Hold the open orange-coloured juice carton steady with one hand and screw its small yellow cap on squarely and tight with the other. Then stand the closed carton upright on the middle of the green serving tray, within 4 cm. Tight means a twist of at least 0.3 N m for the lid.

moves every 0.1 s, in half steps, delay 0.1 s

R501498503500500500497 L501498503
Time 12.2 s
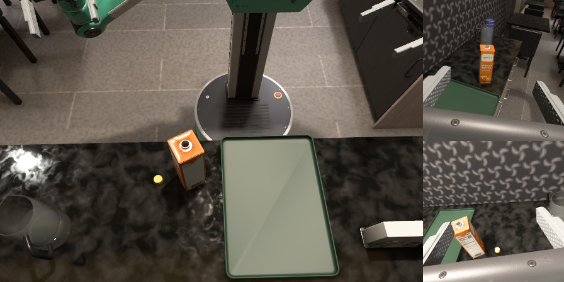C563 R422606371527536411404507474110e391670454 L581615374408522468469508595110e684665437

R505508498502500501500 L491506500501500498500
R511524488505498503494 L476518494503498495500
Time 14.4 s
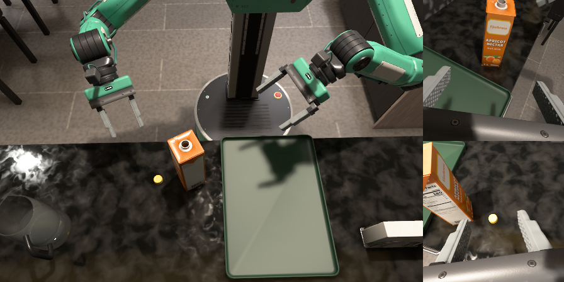C563 R441671345531568434410500457063e398681457 L526657353424555467461501592110e643673399

R514562487509494505500 L449540481504498493500
R513564489507494504500 L453538481504498493500
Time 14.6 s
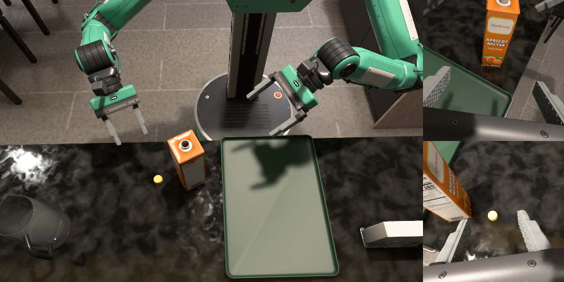C563 R442678343532571437411500455063e399682456 L520662351425558467460501592110e638674397

R513564489507496504500 L453536481504496493500
R515566490509496505497 L447540480504496493500
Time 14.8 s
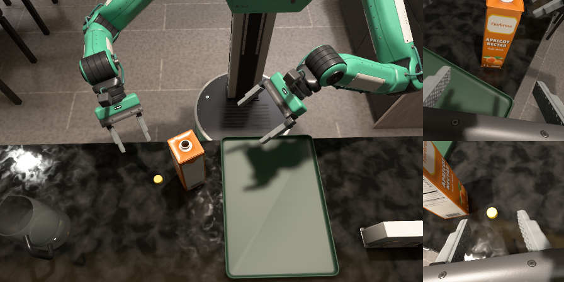C563 R444685342532573439412500453063e400683456 L515666349427560467459501591110e633675395

R513570489509494505500e518520487 L440546476505496491500
R513576489509492505500e521522486 L438550475505496491500
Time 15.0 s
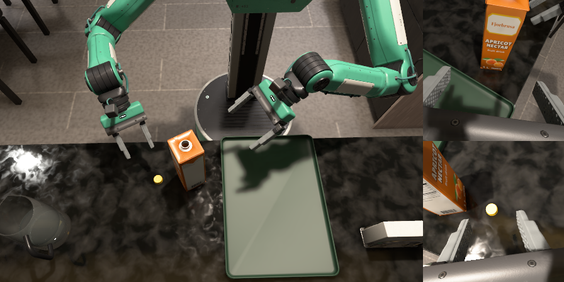C563 R445692340532575443413500451060e401685455 L509671346430563468458500591110e626675393

R510568490509494505500e518518487 L448542478504498493500
R508550493506496506500 L462530486503498495500
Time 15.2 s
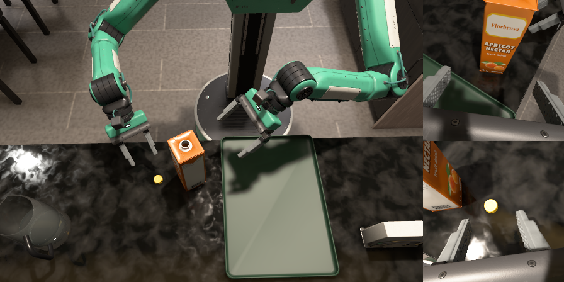C563 R446700339533578446414500449060e403687453 L502676344432566468458500591110e620676392

R507528499 L479514493
L493504501
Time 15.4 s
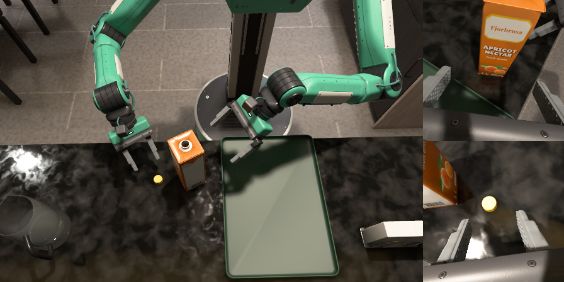C563 R446704338532579447415500448060e404687453 L499679343433567468457500590110e617676391

R503500504500500500500
hold
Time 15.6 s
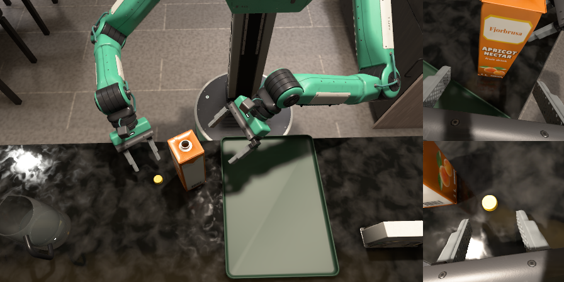C563 R447704339532579447415500448060e404688453 L499679343433567468457500590110e617676391

hold
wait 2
R503494504 L505496503
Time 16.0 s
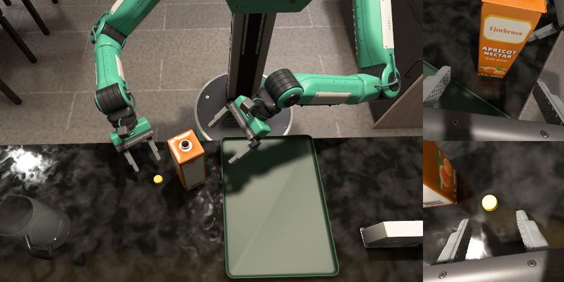C563 R447704338532579447415500448060e404688453 L499679343433567468457500590110e617676391

hold
L503496504
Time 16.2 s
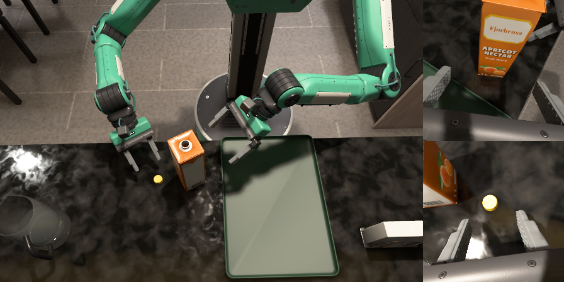C563 R447704339532579447415500448060e404687453 L500678343433567468457500590110e617676391

hold
hold
R506504497 L490500497497500505497
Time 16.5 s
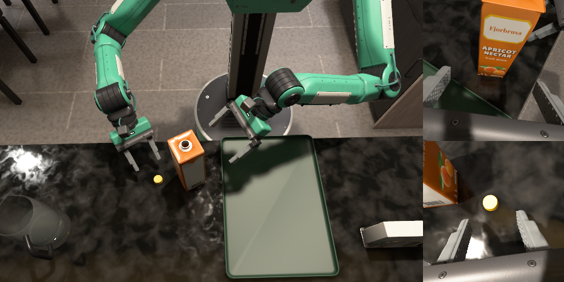C563 R447704339532579447415500448060e404687453 L499678343433567468457500590110e617676391

R512510491500500500495 L475504491493500512494
R517516482 L459508487488498521495
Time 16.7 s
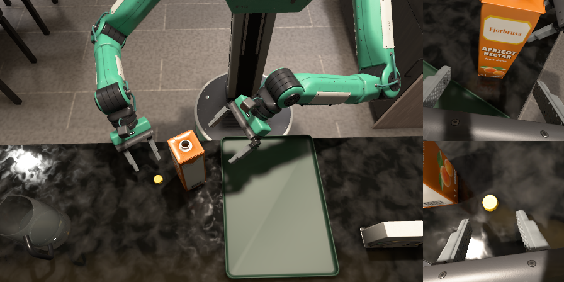C563 R447705338532579447415500448057e405688452 L498679342431565467457500590104e616677392

R519520478500500500496 L450508484486498526493
R520522479 L445508479484500530500
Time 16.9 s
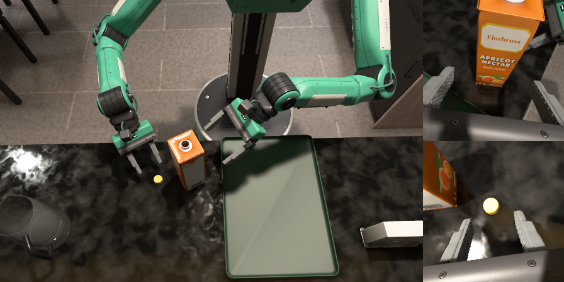C563 R449707336532579447415500448051e407689450 L493680341426557464456500590097e613681394

R520520481500500500497 L444508476483500532496
R516516484 L446508477485500531500
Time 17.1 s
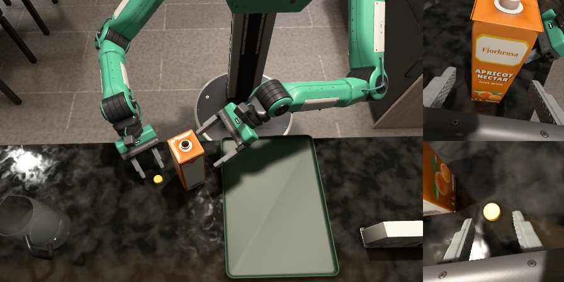C563 R451710333532579448415500448048e409691448 L487681338421547461456501590093e609685397

R511512488 L451508478487500527495
R509508491 L459504480489500519500
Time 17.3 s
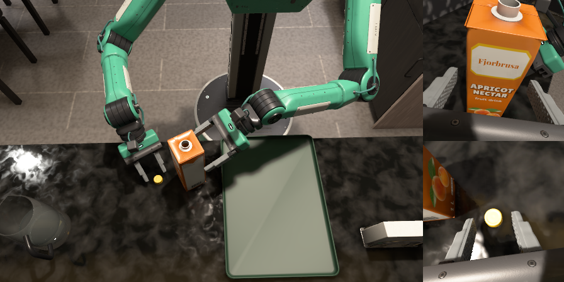C563 R452712331532579448415501448048e410691446 L481682335416536459456500590088e605688399

R508506493 L467502486
R505502496 L483500493
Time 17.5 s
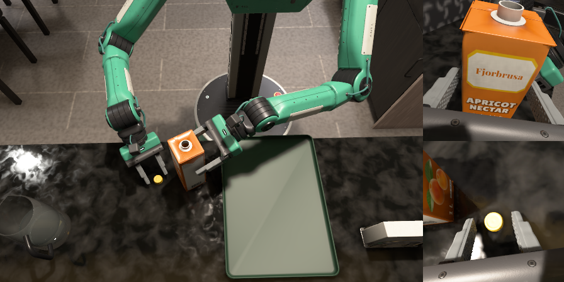C563 R453713330532579448415501448048e411692445 L477683333414530458456500590088e602688400

L496498500499500502500
hold
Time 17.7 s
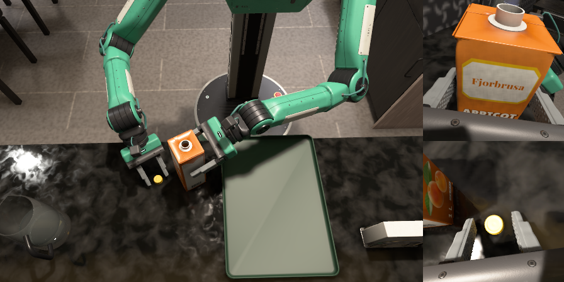C563 R453713330532579448415501448048e411692445 L475683332414530458456500590088e601688399

L504496502500500500494
hold
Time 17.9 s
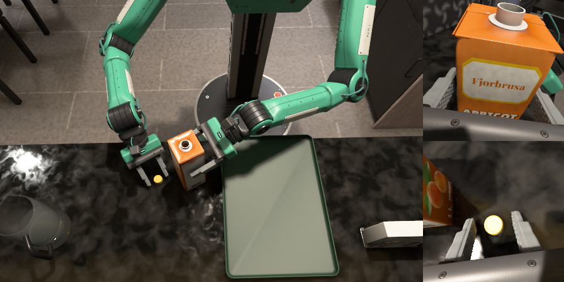C563 R453713330532579448415500448048e411692445 L475683333414529458456500590088e601688400

L501498503500500500494
L501498503
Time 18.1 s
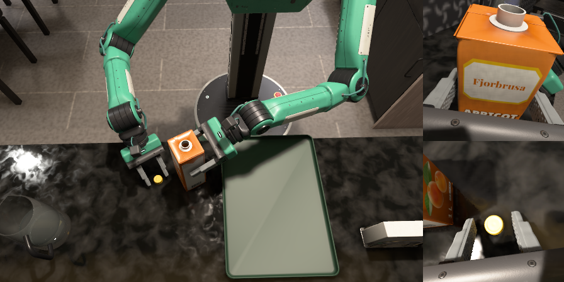C563 R453713330532579448415501448048e411692445 L475683332414529458456500590076e601688399

L501498503500500500494
hold
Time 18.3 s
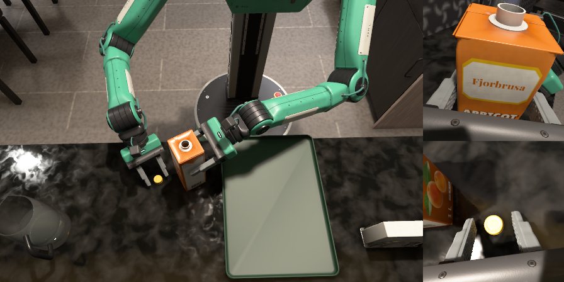C563 R453713330532579448415501448048e411692445 L475683332414529458456500590071e601688399

L501498503500500500494
hold
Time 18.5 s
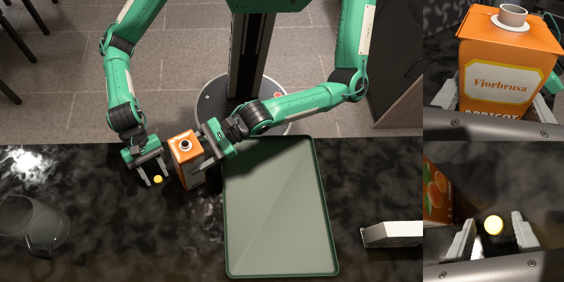C563 R453713330532579448415501448048e411692445 L475683332414529458456500590070e601688399

hold
hold
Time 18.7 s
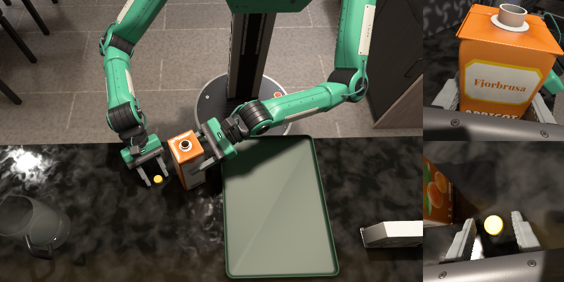C563 R453713330532579448415501448048e411692445 L475683332414529458456501590069e601688399

R502500501 L502498505500500500494
R502506501
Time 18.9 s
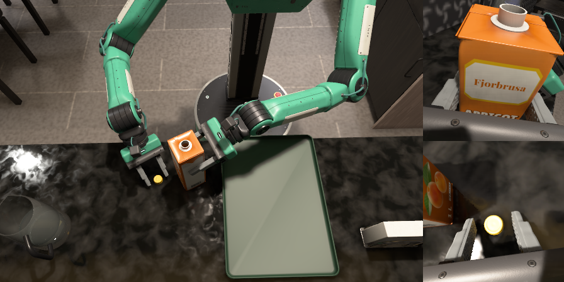C563 R453713330532579448415501448048e411692445 L475683332414529458456501590069e601688400

R503508504 L503498504
R503510504
